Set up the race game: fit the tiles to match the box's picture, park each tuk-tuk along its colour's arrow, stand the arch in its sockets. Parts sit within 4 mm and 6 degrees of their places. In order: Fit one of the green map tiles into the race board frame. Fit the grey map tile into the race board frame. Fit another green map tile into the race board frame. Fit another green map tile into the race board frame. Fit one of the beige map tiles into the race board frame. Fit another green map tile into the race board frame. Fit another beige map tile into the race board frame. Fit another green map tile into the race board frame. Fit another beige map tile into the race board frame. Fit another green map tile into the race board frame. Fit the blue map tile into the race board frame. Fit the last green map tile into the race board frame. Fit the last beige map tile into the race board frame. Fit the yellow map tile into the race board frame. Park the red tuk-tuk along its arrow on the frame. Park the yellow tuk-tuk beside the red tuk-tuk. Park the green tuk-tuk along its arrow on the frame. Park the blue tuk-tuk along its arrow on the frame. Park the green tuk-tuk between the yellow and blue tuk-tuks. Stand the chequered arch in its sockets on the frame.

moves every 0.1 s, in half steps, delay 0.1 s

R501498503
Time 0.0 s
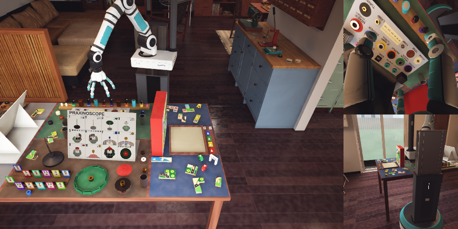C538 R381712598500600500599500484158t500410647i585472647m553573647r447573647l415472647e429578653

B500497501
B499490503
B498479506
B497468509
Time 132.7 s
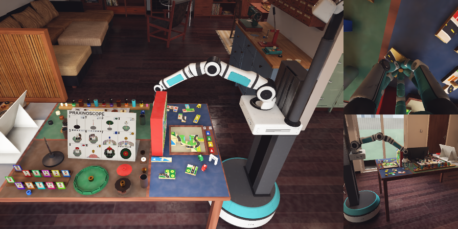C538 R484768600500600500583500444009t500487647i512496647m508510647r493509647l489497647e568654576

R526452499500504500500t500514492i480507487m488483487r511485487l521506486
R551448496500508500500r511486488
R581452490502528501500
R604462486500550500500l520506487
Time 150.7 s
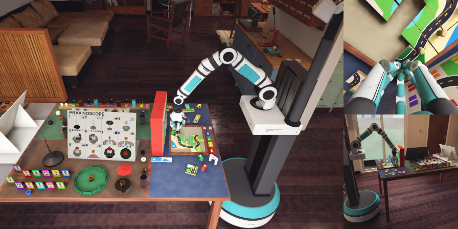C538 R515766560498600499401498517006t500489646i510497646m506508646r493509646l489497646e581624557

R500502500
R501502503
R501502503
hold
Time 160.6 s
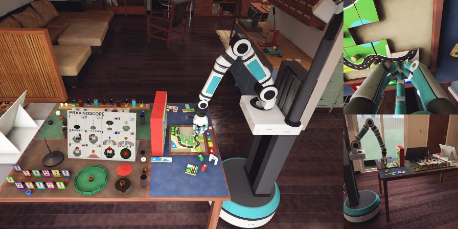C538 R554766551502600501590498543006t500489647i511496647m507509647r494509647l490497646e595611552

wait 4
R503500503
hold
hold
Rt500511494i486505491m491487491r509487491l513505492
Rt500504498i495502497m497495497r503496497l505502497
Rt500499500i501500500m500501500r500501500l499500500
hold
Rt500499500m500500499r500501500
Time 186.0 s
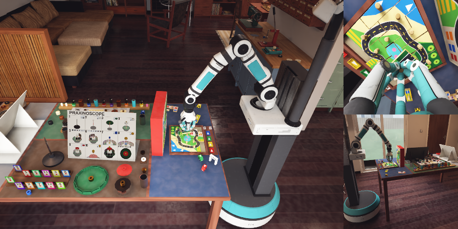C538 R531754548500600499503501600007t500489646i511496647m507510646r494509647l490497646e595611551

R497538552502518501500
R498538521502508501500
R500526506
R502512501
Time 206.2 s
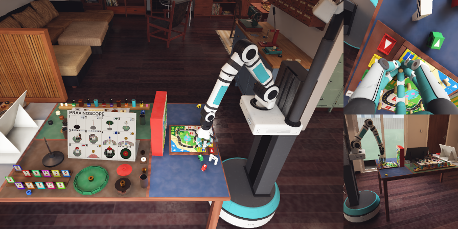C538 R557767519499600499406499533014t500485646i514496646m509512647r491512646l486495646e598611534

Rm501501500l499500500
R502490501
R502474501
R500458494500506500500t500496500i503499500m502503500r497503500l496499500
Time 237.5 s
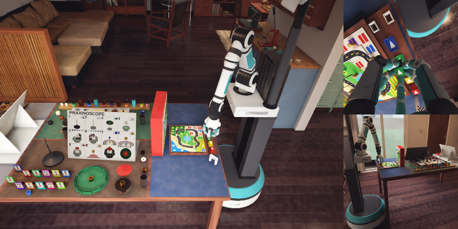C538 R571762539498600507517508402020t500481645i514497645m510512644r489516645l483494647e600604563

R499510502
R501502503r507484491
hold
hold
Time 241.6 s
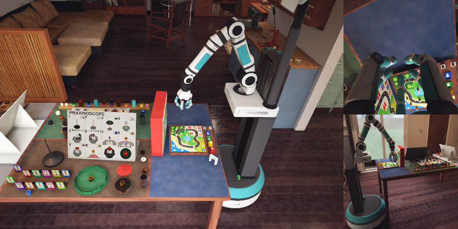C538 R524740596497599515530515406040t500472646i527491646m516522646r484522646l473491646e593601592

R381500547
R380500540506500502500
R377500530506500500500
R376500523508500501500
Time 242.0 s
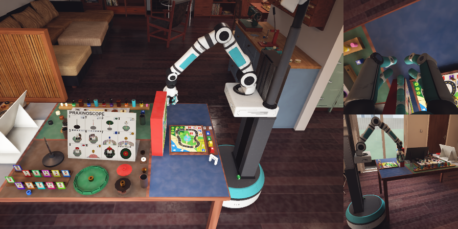C538 R499740606497598519531519407040t500472646i527491646m516522646r484522646l473491646e577610595

R376500517
R378500511506500502500
R387500504506500502500
R396500499
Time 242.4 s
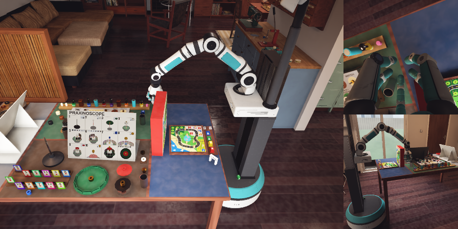C538 R473740611498597523531522408040t500472646i527491646m516522646r484522646l473491646e562626596

R407506497504500501500
R420518495
R450542496
R479564498
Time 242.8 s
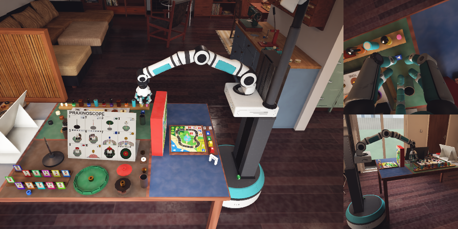C538 R452742610499597526531525408040t500472646i527491646m516522646r484522646l473491646e550647595

R497568501
R501558503
R501540503
R502524501
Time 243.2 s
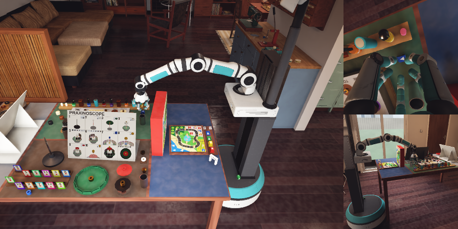C538 R450755610498597526531525408040t500472646i527491646m516522646r484522646l473491646e546657595

R502510501
hold
hold
hold
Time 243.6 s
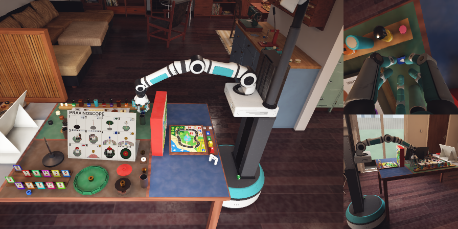C538 R449759610498597526531525408040t500472646i527491646m516522646r484522646l473491646e545659595

hold
hold
R504496501
hold
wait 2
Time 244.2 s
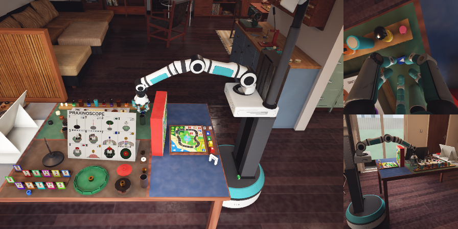C538 R450759610498597526531525408040t500472646i527491646m516522646r484522646l473491646e546659595

R502512505
R502526507
R503538510
R502538511t500501500i499501500m500499500l501501500
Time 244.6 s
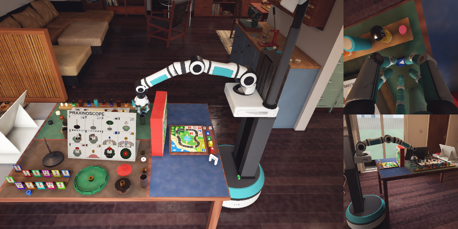C538 R449763611498597526531525408040t500472646i527491646m516522646r484522646l473491646e545661595

R502532511t500505500i496502500m498497500r502497500l504502500
R501520509
R500510504t500505500i496501500m497497500l505501500
Rt500505500i496501500m497497500r502497500l505501500
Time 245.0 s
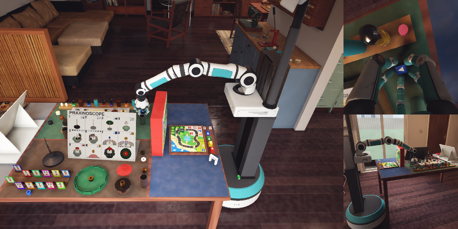C538 R449769613498597526531525408034t500476646i524493646m515520646r485520646l476493647e544666596

Rt500505500i496501500m497497500r502497500l505501500
Rt500505500i495501500m497496500r502497500l501500500
R504500501t500505500i500500499m501500500r503497500l500500499
Rt500499500i501500499r502497500l500500499
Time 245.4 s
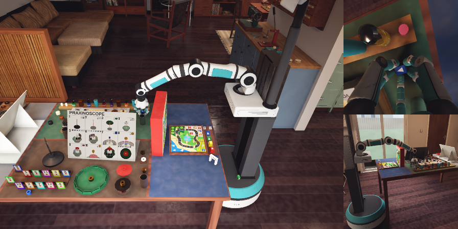C538 R449769612498597526531525408026t500481647i521493647m513518647r487517646l478493647e544666596

Rt500499499r503497500
Rr502497500
R502498501r503496500
Rt500505498i494502497m495495497r503496497l506502497
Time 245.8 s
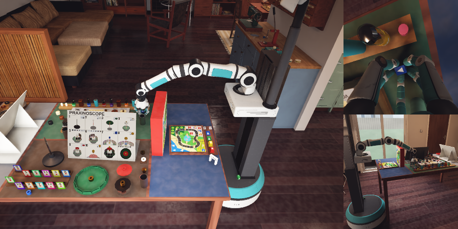C538 R449769612498597526531525408025t500480646i522493646m514519647r490515647l478493647e544666596

R502496501t500510495i487504494m491489493r506491493l513505493
R504484501t500512494i485504492m490487492r507489491l515505492
R504466501t500509495i490502495m495491495r504492494l511503495
R501438503t500510495i491501496m501495499r502493497l508501497
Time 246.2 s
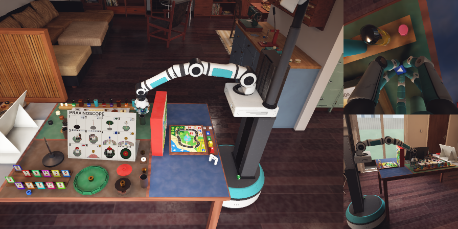C538 R450768612498597526531525408016t500482646i519495644m507514643r493512644l482495644e544665596

R501412503i492500497m502497500r501493497
R502396501
R504394501
R504410501498504499500m502496499r500492497
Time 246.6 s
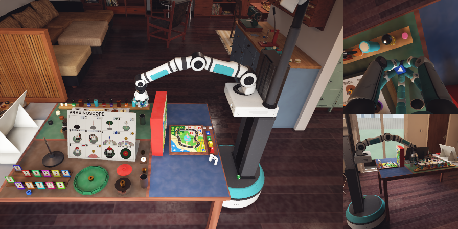C538 R449749612497597526531525408017t500482646i519495645m508514644r493513644l482495645e547655596

R506428502495510502500
R510440502486522503500t500511494i491499496r499492497
R516442504477534504500
R518450505473542503500
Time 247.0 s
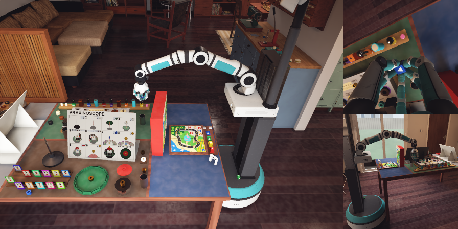C538 R451734612498598519520519404017t500482646i519495645m509514644r493512644l482495645e550646597

R516458504472542500500t500512493m503496499r498492497l508500496
R512472502477534500500
R507482503485524501500m504496499
R504490501494512500500t500513493
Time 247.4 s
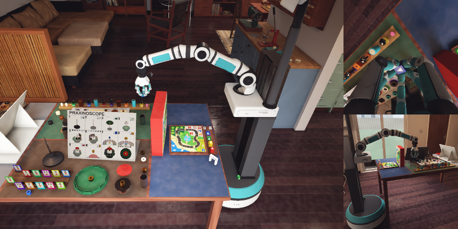C538 R453727612500600502493502400017t500482646i519495645m509514644r493512644l482495645e552641602

R502496501498504499500
hold
hold
Ri490499496m502496500r497492498 B499500500
B492496500
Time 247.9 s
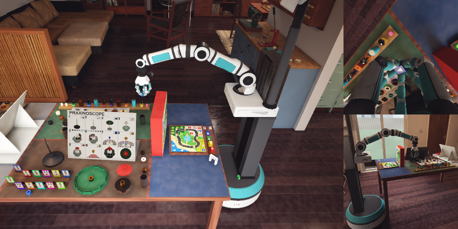C538 R453726612500600500489500401018t500482646i519495645m511514644r493512644l482495645e553641603

B478489500
B464482500
B455478500
B453477500
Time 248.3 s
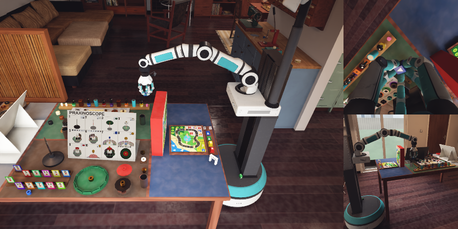C538 R461727616501600500489500401018t500482646i519495645m511514645r492512645l482495645e561640607

Ri491498496m501496499l509500496 B458479500
B469484500
B485492500
hold
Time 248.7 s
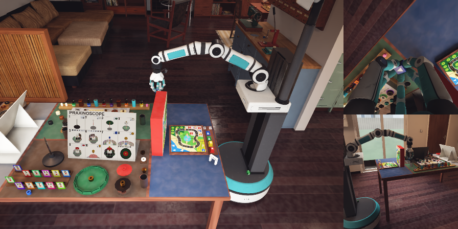C538 R480726625500600500489500401018t500482646i519495645m511514645r491512645l482494645e578641616

hold
hold
hold
hold
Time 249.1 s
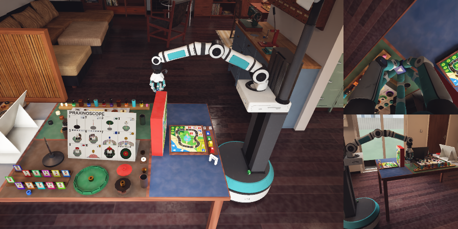C538 R479727625500600500489500401018t500482646i519495645m511514645r491512645l482494645e578641616

hold
Ri490497496m501497499r499493497l509499496
hold
hold
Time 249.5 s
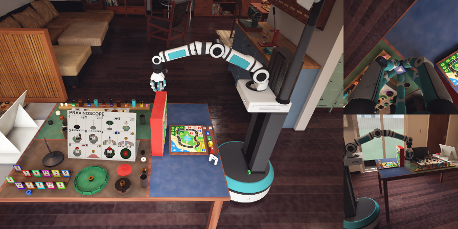C538 R480726625500600500489500401018t500482646i519495645m511514645r491512645l482494645e579641616

R516502491500504500500
R532506478500510500500
R556512459500518500500
R575520443501526498500
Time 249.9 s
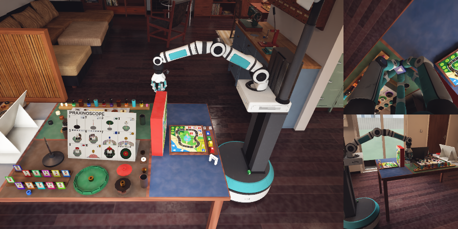C538 R483727623500600500486500401018t500482646i518495645m511514645r491512645l482494645e581637615

R590524432501532496500
R596526428503536497500t500514492i489498495m500495498r500492496l511498495
R599526426503538499500t500515491i487498494m499494497r501490495l512499494
R599528426501540498500t500516490i485499492m498492496r502489494l514499493
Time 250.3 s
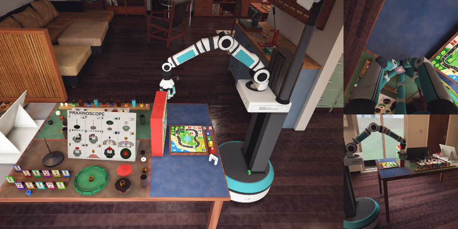C538 R500733609502600501464502407018t500482646i518495645m511514645r491512645l482494645e590623609

R596528428501540496500t500516491i485498493
R596526428501540496500m499493497r501489495
R598526428503540497500
R598526428503540497500
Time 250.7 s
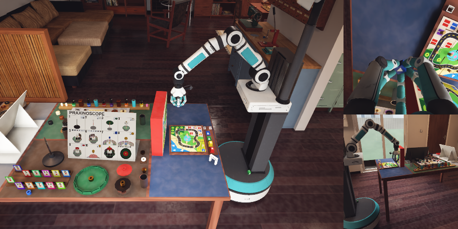C538 R520739593503600502439504421017t500482646i518495645m510514644r492512644l482494645e599615602

R596528428503540497500
R596528428503540499500
R598526428503540499500
R598526428501540496500
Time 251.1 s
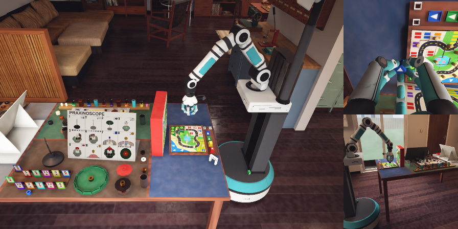C538 R540745577505600504419507442017t500482646i518495645m510514644r492512645l482494645e606610594

R596526428501538496500
R594530429503534499500i485497493m500494498r501490496
R586534437503526499500
R573540449501518498500
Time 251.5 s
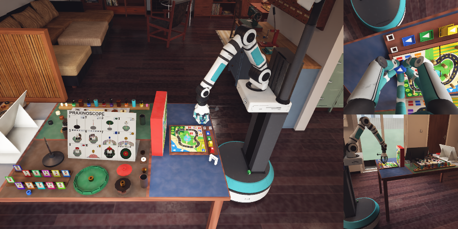C538 R560751561508600505406509467017t500482646i518495645m510514644r492512645l482494645e612608586

R544546470
R517544489498504499500
R504532501t500514492i488498494m501496498r499492496l512499494
R501518503t500511494i491498496m503498500r498494498l509499496
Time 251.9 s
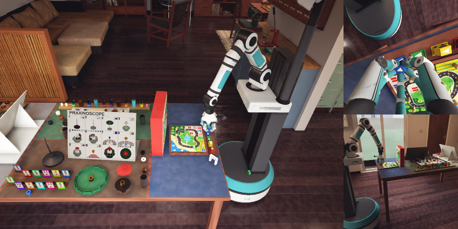C538 R570761553509599505404510475017t500482646i518495645m510514645r492512645l482494645e610612579

hold
Rt500512494
Rt500513493m501497499r499494497
hold
